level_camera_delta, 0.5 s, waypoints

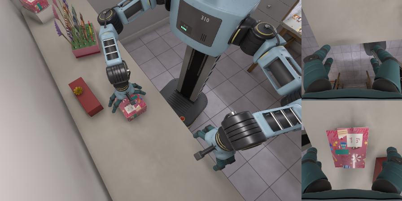R -127 715 347, 2 100 1, -84 2 -55, 112, tips 19 -83 121, 19 84 121, -19 84 120, -19 -84 120. L 187 568 93, -1 100 0, -45 0 89, 100, tips 19 58 131, 19 -58 131, -19 -58 131, -19 58 131. Base. Camera 1680, -2 90 43, 100 2 0

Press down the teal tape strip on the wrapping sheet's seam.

R500544519499500502500t500503501i500496502m500494503r500505503 L500500501500500500501t500500500i500499500m500500500r500500500 B500500500
